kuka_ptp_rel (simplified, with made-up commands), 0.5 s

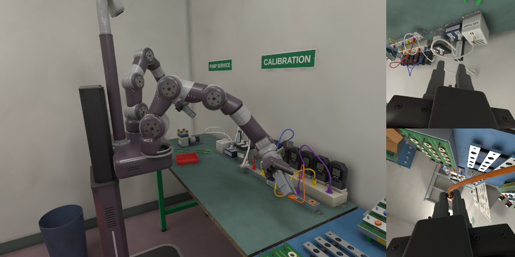R joints 27 27 65 50 100 -66 104, 370 -574 149, -31 -85 -42, 86 -7 -50, 12. L joints 33 0 26 121 -108 -47 -133, 416 231 262, 54 -48 -69, 67 74 0, 23. Torso joints 711. Base. Camera -150 -1024 533, 40 88 -25, 91 -42 -5

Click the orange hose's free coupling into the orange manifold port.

R: PTP_REL {A1 2.19, A2 -11.68, A3 6.74, A4 11.66, A5 -27.99, A6 9.42, A7 -11.97}
R: GRIP(0.0)
L: PTP_REL {A1 -0.05, A2 0.15, A3 0.10, A4 -0.09, A5 0.13, A6 0.07, A7 -0.15}
